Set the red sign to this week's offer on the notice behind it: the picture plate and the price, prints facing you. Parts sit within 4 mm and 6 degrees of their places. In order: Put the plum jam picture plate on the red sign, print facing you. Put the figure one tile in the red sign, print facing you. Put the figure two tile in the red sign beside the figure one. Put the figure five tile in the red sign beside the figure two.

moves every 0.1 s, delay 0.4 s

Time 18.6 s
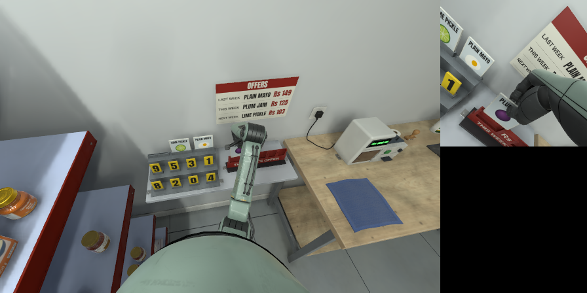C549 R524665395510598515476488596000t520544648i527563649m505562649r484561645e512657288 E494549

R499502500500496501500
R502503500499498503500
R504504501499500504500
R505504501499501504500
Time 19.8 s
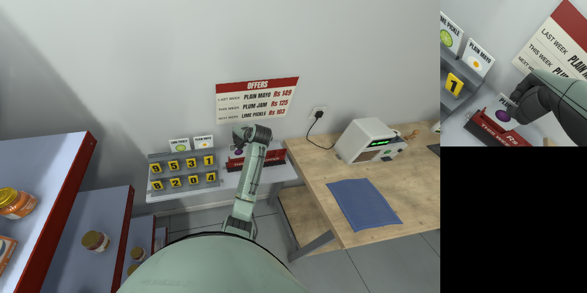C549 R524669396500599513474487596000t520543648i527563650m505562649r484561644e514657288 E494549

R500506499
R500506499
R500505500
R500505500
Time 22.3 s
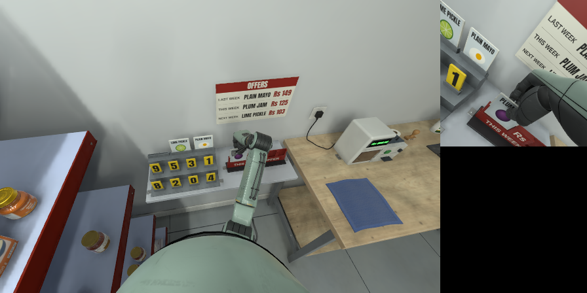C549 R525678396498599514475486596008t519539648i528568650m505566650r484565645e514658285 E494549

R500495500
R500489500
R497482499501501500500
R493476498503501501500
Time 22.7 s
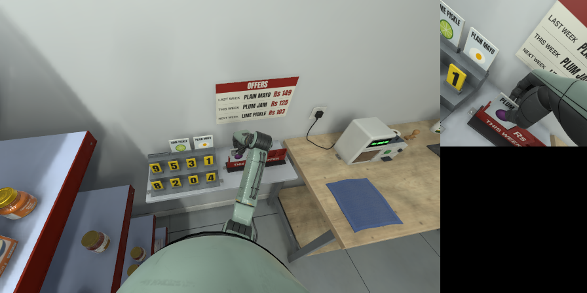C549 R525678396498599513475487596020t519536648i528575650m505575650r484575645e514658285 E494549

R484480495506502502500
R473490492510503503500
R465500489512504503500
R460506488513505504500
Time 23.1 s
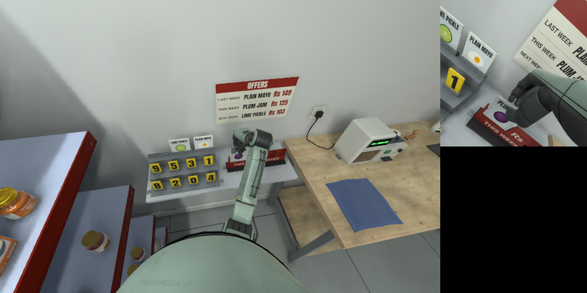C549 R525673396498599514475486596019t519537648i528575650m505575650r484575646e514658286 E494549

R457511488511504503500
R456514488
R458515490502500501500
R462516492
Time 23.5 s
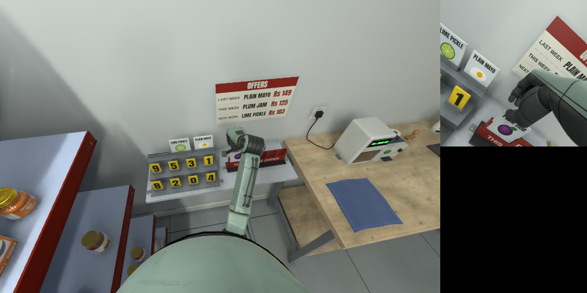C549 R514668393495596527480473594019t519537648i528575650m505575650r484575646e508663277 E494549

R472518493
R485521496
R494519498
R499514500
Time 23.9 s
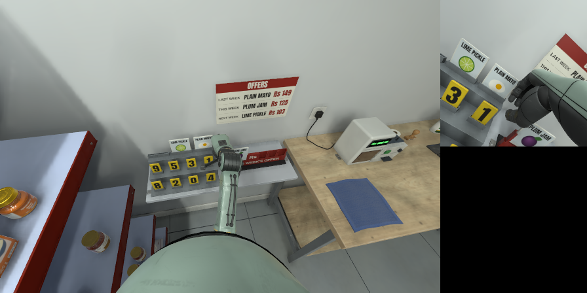C549 R497672389494593537485463592019t519537648i528575650m505575650r484575646e501667263 E494549

R501507500
R500503500
hold
hold
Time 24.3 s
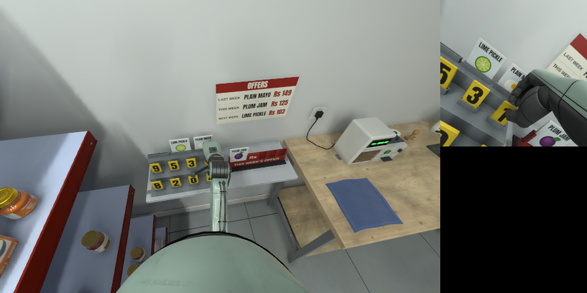C549 R487681387494593537485462591019t519537648i528575650m505575650r484575646e499668258 E494549

Rm500499500r500499500
Rt500503500i500496500m500496500r500496500
Rt500504500i500495500m500495500r500495500
Ri500495500m500495500r500495500
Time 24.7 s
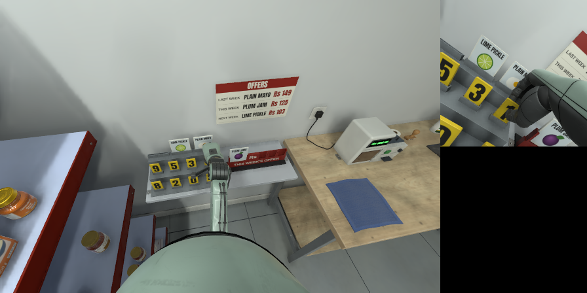C549 R486684387493593537485462591019t519537648i528575650m505575650r484575646e499669257 E494549

Rt500503501i500495500m500495500r500495500
Rt500503501i500495500m500495500r500495500
Rt500504500i500495500m500495500r500495500
Rt500506500i500495500m500495500r500495500
Rt500506498i499498499m500499499r500495500
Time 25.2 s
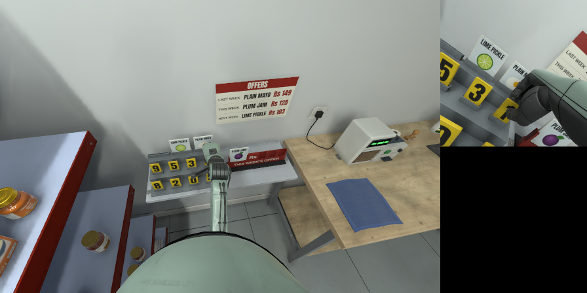C549 R486684387493593537485462591011t519540648i528570650m505570650r484571646e499669257 E494549

Rt501512496i499495498m500498498
Rt502518493i499491496m500496497
R500495500m500494497
R501487500t502517494i500489496m501493497r500499500
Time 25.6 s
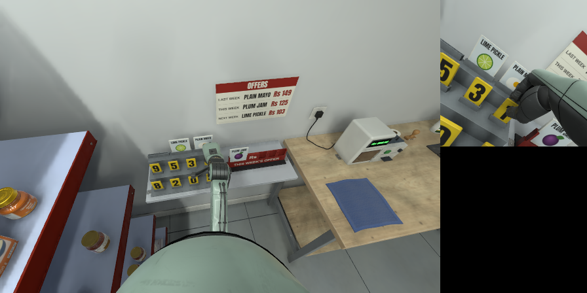C549 R486684387493593537485462591004t519543649i528565651m505565651r484564646e499669257 E494549

R503482495m501493497
R506481489
R517481486
R532480485
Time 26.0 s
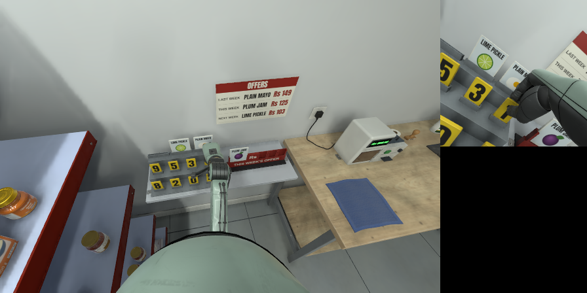C549 R486683387493593537485462591001t519545648i527565650m505566650r484561646e499669257 E494549

R544481490
R550483498
R552485505
R552486510499500499500
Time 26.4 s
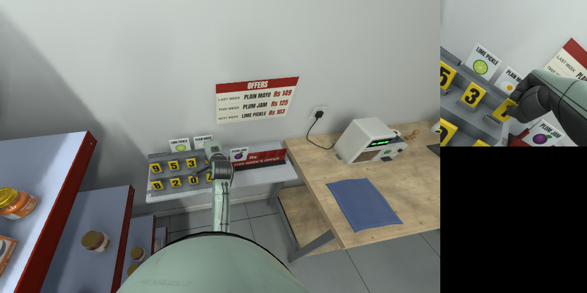C549 R490674383493592538485462591000t520545648i528564650m506565650r484560646e500669256 E494549

R551487511497501497500
R551486512496501495500
R551488514495500493500
R550490516493500492500
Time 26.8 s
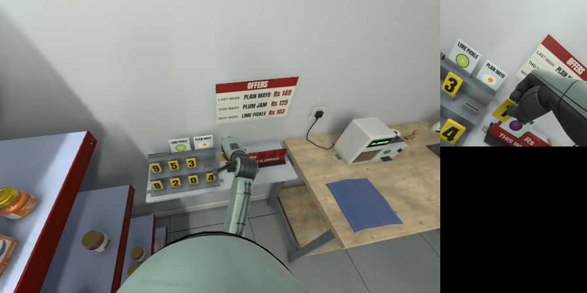C549 R508667381493592538485462591000t520545648i528564650m506565650r484560646e505668261 E494549

R549495519492501491500
R547500521493501491500
R537508522495501493500
R525516522497501495500
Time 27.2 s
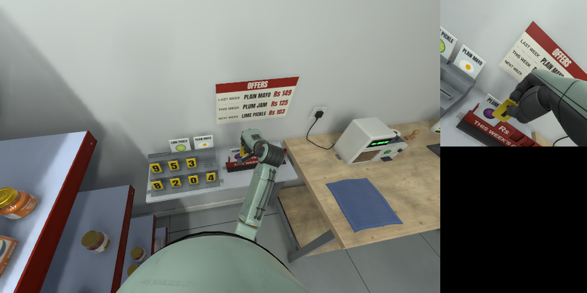C549 R535661386499595532482468593000t520545648i528564650m506565650r484560646e515663275 E494549

R512518516
R503515509500500498500
R499510503
hold
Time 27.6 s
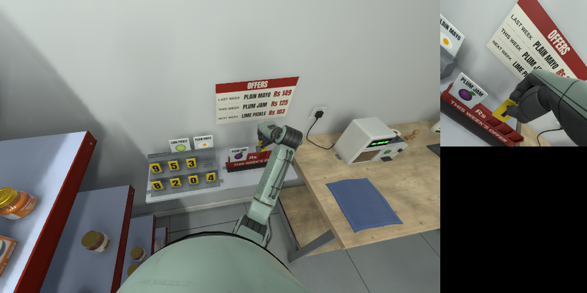C549 R555662394510597522480481596000t520545648i528564650m506565650r484560646e525654288 E494549

hold
hold
hold
R499502500501500500500
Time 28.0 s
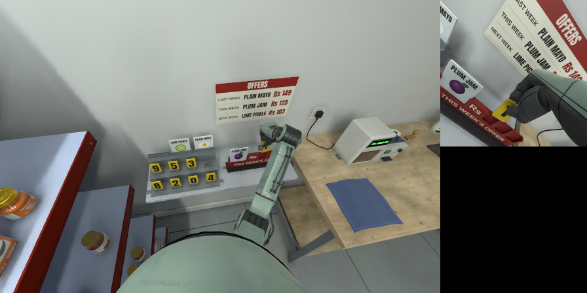C549 R559668399513597520480483596000t520545648i528564650m506565650r484560646e526653291 E494549

R498504500502499500500
R499504500503499500500
R500505500502499500500
R499506500
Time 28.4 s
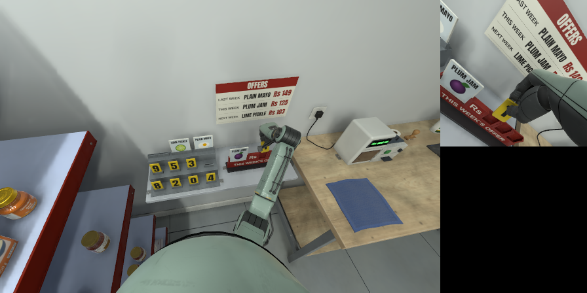C549 R559668399513597521480482596000t520545648i528564650m506565650r484560646e525653290 E494549

R499505501
R499503502
R499501503
R499500504
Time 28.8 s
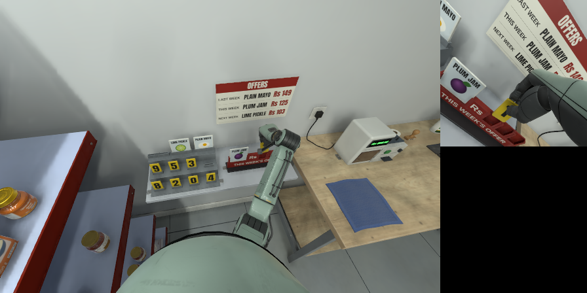C549 R558670400513596524478479595000t520545648i528564650m506565650r484560646e525654289 E494549

R499500503
R498502501
R498502500500500501500
R498502500500500502500
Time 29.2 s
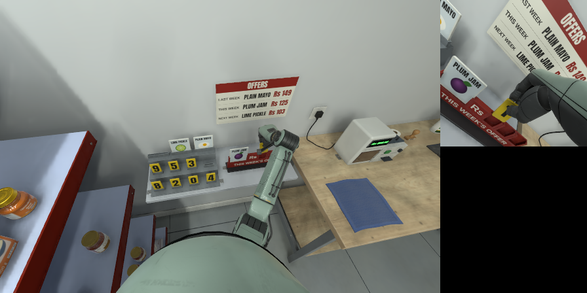C549 R558672401513596524478479595000t520545648i528564650m506565650r484560646e525654289 E494549

R500501500500500503500
R503502500499500506500
R505503500499501508500
R506503501499501507500
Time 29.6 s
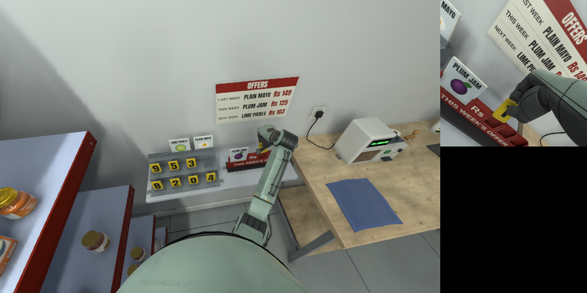C549 R557672401512596524478479595000t520545648i528564650m506565650r484560646e524654289 E494549

R505503500499501506500
R504504500499501505500
R503505500499501504500
R503505500
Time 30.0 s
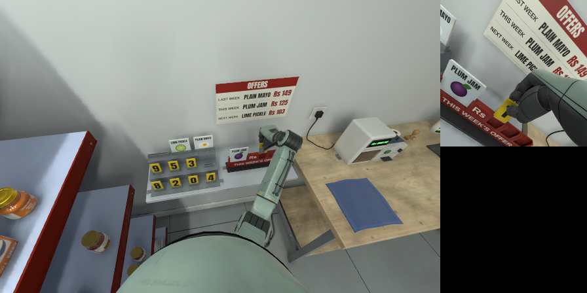C549 R558673401504597523481479596000t519545648i528564650m506564650r484560646e527653290 E494549

R502504500
R500505500
R500506500
R500505500
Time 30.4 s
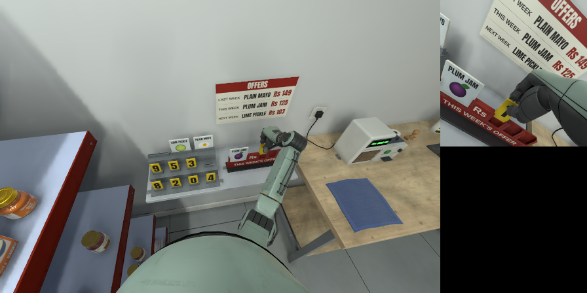C549 R560676401497598521484479596000t520545648i528564650m506565650r484560646e529652291 E494549

R500505500
R500506500
R500506500
R500505500
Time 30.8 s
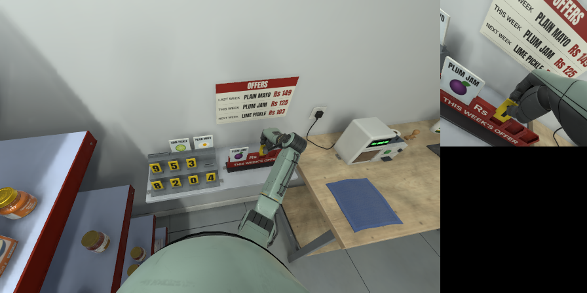C549 R560678401497598521484479596000t520545648i528564650m506565650r484560646e529652290 E494549

R500505500
R500506500
R499506500
R499505500
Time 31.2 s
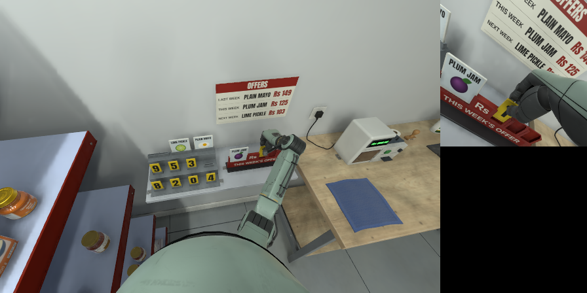C549 R560680401497598521484479596000t520545648i528564650m506565650r484560646e529652290 E494549

R500505500
R500504500
hold
hold
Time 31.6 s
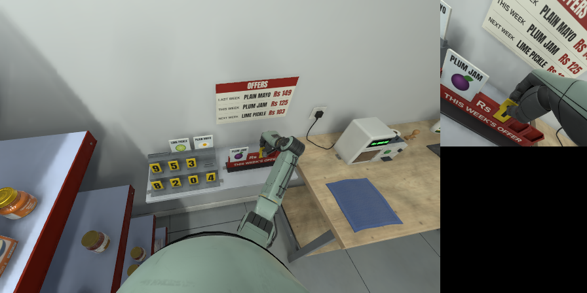C549 R560683401497598521484479596000t519545648i528564650m506565650r484560646e528653289 E494549

Rt501510497i499494498m500497499
R500501500t500502500i500499500m500499500
Rt500499500i500501500m500501500r500501500
hold
Rt500500499i500501499m500501499r500502500
Rt500499500i500501500m500501500r500502500
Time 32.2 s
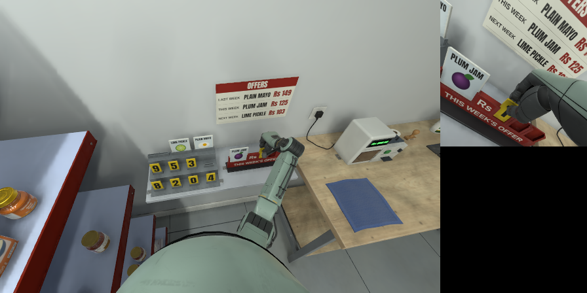C549 R560684401497598521484479596001t519545649i527564650m505565650r484560646e528653289 E494549

Rt500496500i500504500m500504500r500504500
Rt500492500i500509500m500509500r500508500
Rr500508499
Rt500497500r500509500
Rt500501500r500507500
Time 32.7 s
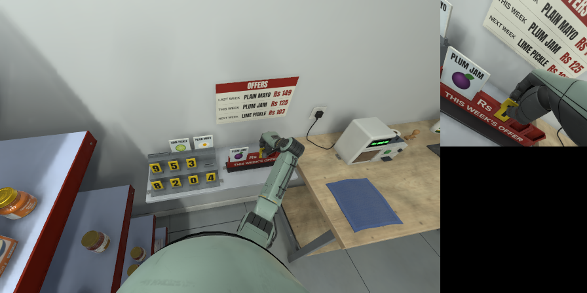C549 R560684401497598521484479596005t519543648i528566650m505567650r484562646e528653289 E494549

hold
R500497500
R500490500
R498481497
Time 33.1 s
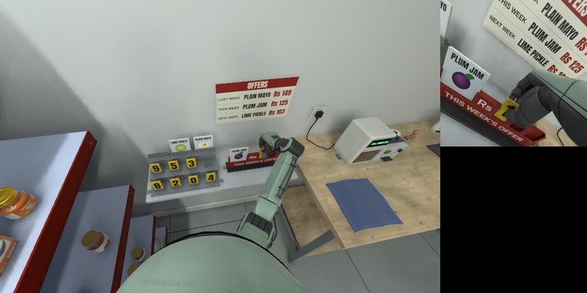C549 R560684401497598521484479596020t519536648i528575650m505575650r484571645e528653289 E494549

R495473491500500501500
R486471485501500501500
R472476480502500501500
R459484477502500501500
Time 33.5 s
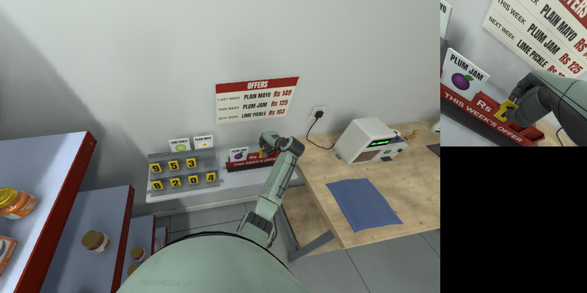C549 R560682401497598521484479596019t519537648i528575650m505575650r484576645e528653289 E494549

R452493477503500501500
R448501479504499501500
R448505481504499501500
R448507482504500501500
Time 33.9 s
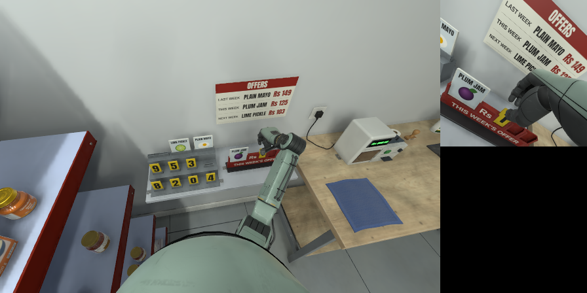C549 R553671395496597523485477596019t519537648i528575650m505576650r484576645e525656285 E494549

R448508483504500501500
R449508482504499501500
R449508482504499501500
R449508483
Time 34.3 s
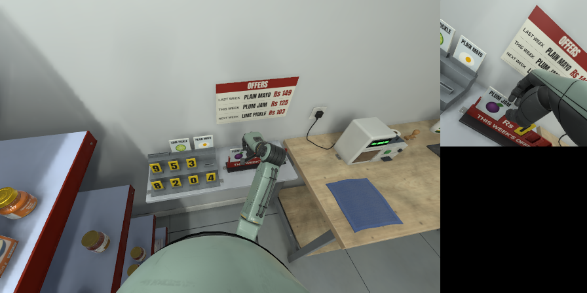C549 R532670386496596529485471594019t519537648i528575650m505576650r484576645e513664273 E494549

R449507483501500501500
R449507483
R449508484
R449508484
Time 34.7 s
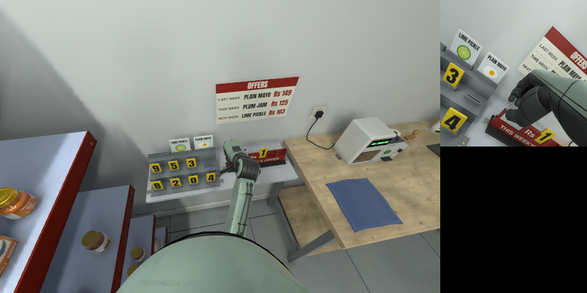C549 R509673379495594535485465592019t519537648i528575650m505576650r484576645e503668257 E494549

R449509483
R450509484
R450511485
R451513486
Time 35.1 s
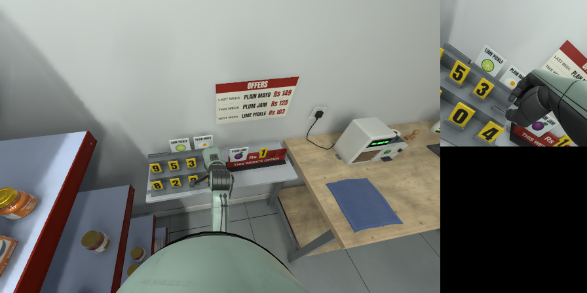C549 R486676371495593536485464592019t519537648i528575650m505576650r484576645e499670246 E494549

R454516488
R462520492
R476523497
R489523500
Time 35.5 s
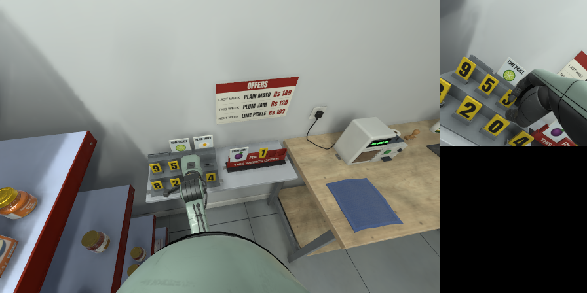C549 R463680364495593536485464592019t519537648i528575650m505576650r484576645e499670241 E494549

R497519500
R500513500
hold
hold
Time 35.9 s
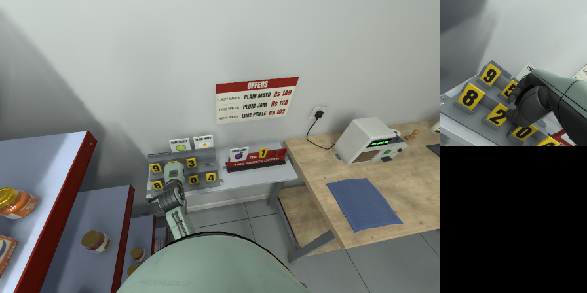C549 R446689361495593536485464592019t519537648i528575650m505576650r484576645e499670241 E494549

hold
hold
Rt500503500i499498500m500498500r500498500
Rt500505500i499496500m500495500r500495500
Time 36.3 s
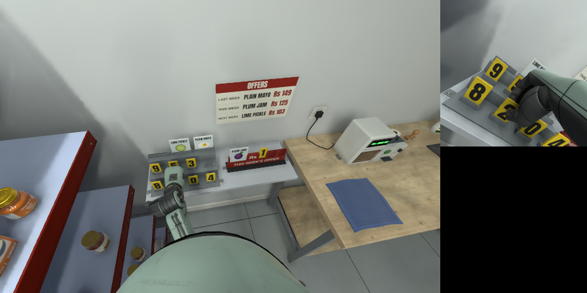C549 R445695361494593536485464592019t519537648i528575650m505576650r484576645e499670240 E494549

Ri500496500
Rt500504500i500495500m500495500r500495500
Rt500504500i500495500m500495500r500495500
Rt500504500i500495500m500495500r500495500
Rt500504500i500495500m500495500r500495500
Rt500501500i500498500m500499500r500495500
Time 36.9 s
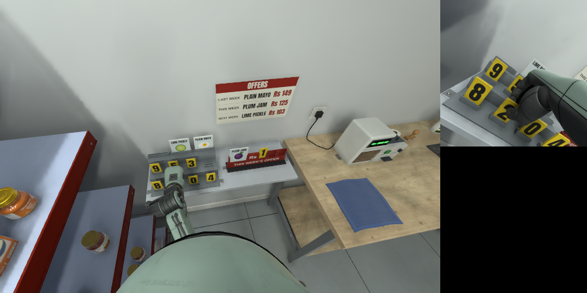C549 R445695361494593536485464592011t519541649i527572650m505571650r484572645e499670240 E494549

Rt501506498i500497499m500499499
R500501500t502513495i500494497m500497498
Rt502518493i500491496m500495497
hold
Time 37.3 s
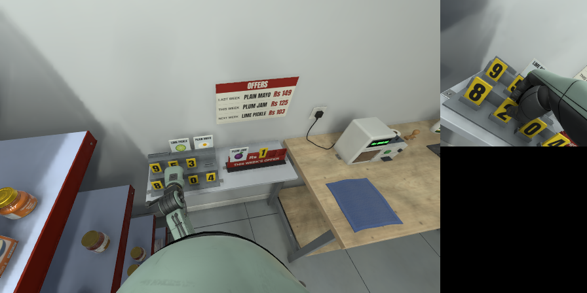C549 R445695361494593536485464592004t519544649i527567650m505567650r484565645e499670240 E494549

R500497500i499490496m500494497r500499500
R500491500
R500483499
R502474495
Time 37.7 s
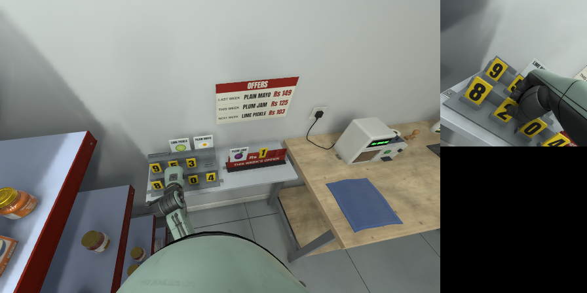C549 R445695361494593536485464592001t520546648i528566650m505567650r484562645e499670240 E494549

R506466491
R513461488
R523460489
R533464495
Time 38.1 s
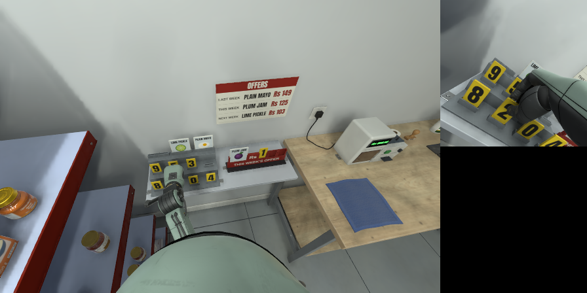C549 R445691361494593536485464592001t519546648i527566650m505567650r484561645e499670241 E494549

R541471502
R546479509
R548486514
R549492516
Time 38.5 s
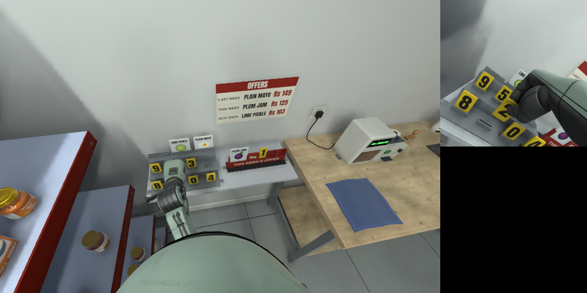C549 R451674356494593536485464592000t519546648i527565649m505566649r484561645e499670240 E494549

R549495518
R548498518
R548499518
R548498519
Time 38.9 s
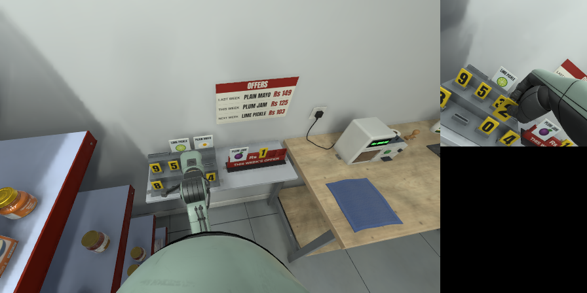C549 R471664359494593535485464592000t519546648i527565649m505566649r484561645e499670242 E494549

R548497519499500499500
R548497519498500497500
R548498519498501496500
R548498519497501496500
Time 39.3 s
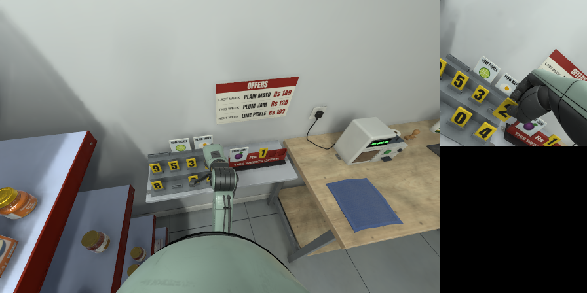C549 R493663367493593535485464592000t519546648i527565649m505566649r484561645e500670249 E494549

R548497518497501495500
R547497518497501495500
R547497519496500495500
R547498520496500494500
